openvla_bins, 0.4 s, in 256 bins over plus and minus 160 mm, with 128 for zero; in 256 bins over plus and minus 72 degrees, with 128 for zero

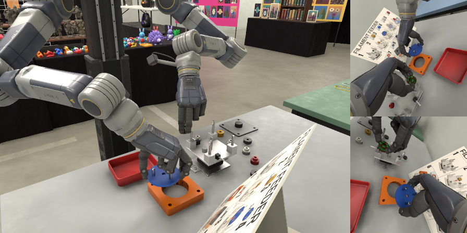R -28 135 591, 0 90 44, 99 -5 10, 68, tips 16 5 124, 23 90 125, 6 88 125, -10 43 55, -22 42 51. L 26 27 704, 0 90 44, -4 -44 90, 20, tips 15 -28 124, 24 -64 126, 6 -62 125, -10 -42 56, -22 -42 51. Base. Camera 472, 0 -90 -44

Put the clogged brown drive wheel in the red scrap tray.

128 128 128 128 128 128 143 128 128 128 128 128 128 128 128 128 128 128 128 128 128 128 77 138 124 128 153 140 14 128 128 128 128 128 128 128 128 128 128 128 128 128 128 128 128 128 128
